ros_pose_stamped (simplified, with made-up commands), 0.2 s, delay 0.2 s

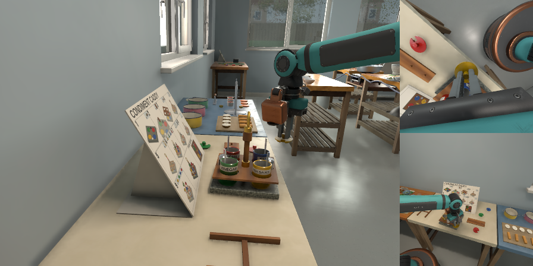R 415 -321 128, 1 0 -100, -88 47 -1, 13. Camera 503 576 408, 20 -93 -31, -98 -21 1
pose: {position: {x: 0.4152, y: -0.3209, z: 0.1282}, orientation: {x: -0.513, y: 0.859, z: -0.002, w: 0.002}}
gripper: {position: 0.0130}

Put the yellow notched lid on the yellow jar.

pose: {position: {x: 0.4400, y: -0.2372, z: 0.1721}, orientation: {x: -0.742, y: 0.671, z: -0.001, w: -0.001}}
gripper: {position: 0.0000}
